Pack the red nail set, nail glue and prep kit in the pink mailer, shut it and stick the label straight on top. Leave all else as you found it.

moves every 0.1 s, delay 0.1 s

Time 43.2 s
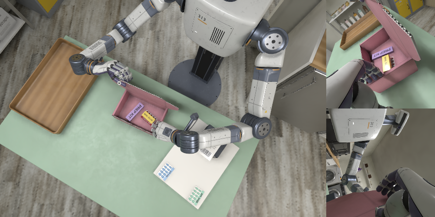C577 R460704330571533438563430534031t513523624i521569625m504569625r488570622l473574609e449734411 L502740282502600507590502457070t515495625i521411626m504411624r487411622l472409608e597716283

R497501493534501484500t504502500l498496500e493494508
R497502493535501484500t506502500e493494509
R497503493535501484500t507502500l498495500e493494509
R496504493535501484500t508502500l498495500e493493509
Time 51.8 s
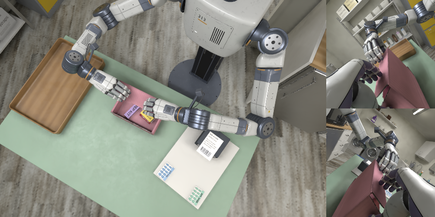C577 R453713322541589480576455454068t515505624i521590625m504587625r487588622l473589609e432710413 L491712303462591517586541471070t515497624i521410625m504413625r488412622l473411609e601717284

R501503498505503509500l500501500 L496503501496497490500t500499500m500501500r500503500l499501500
R503504497506503510500t500505500i500498500m500499500r500496500l500496501 L496504501495497489500t500490500i500505500m500502500r500505500l500504500
R503504497505504510500t500509500i500494501m500498500 L496505500495497490500i500506500l499502500
R505503497503502506500 L495503501497500494500t501489501i500507501m500502500l499499499
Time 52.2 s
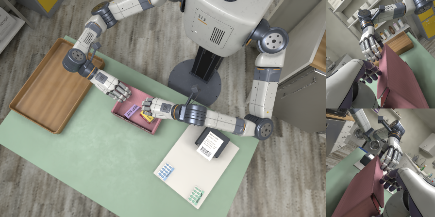C577 R453713322530594484579466449073t515503624i521593625m504588625r487588622l473590609e431707413 L491713303472595511591530472074t515498624i521407625m504413625r488414622l473415610e597713281

R506500496501501503500t500509500i500493501m500497500r500498500l500498500 L494501502499502498500t501489500i500508501m500503500r500503500l499499498
R508499496t501509500i500494500m500497500r500497500 L493500502501504501500t501489500i500507501m500504500r500503500l499499498
R508499496m500497500l500498500 L492501502501504502500t500493500i500504500
R508499496t500506500r500497500l500498500 L492501502501504502500m500502500r500503500l499501499
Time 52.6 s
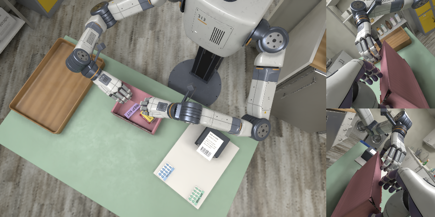C577 R455714321525596486580472446062t515509624i521586626m504585625r487584622l473585610e430706412 L489714304477597510592525470061t516491625i520415626m504416625r488417622l473417610e593711281

R508499495500499500500t500505500 L492500503501504502500t499497500
Rt500506500i500501500 Lt499496500i501499500
Rt501507500 L496501501i501498500
R503500499i501502500 Lt500493500m500499500
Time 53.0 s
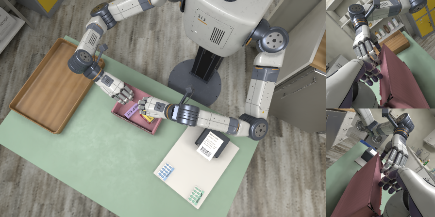C577 R457714320524596486580472447067t514502624i520584626m504584625r487581622l473583610e431706410 L487714304476596512590527466064t516496624i520417625m504418625r488420622l472418609e591712281

Rt501508501m500501500 Lt500493500
Lt500493500
R499500498497501494500i500501500e500502505 L499500498502500507500t500493500
R494499497491502485500 L501499494507499517500
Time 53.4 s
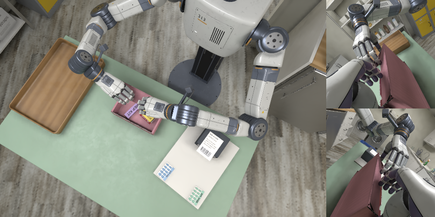C577 R457714320524596486580472447070t514500624i521586626m504584625r487581622l473583610e431706410 L486714304475596512590527466067t515498624i521416625m504417625r488420622l472418609e591712281

R489500495486504476500t501506500i500502500m500504500r500508500l500505500 L502500490512498526500t500497500i500496500m500495500r500491500l500495501
R486501494483505471500t502507500 L502501486515497532500t500496501l501493500
R483507491483504469500t502508500l500504500 L500506482516497533500
R482514487485501470500t502509501l500503499 L498513477516498530500t500494501
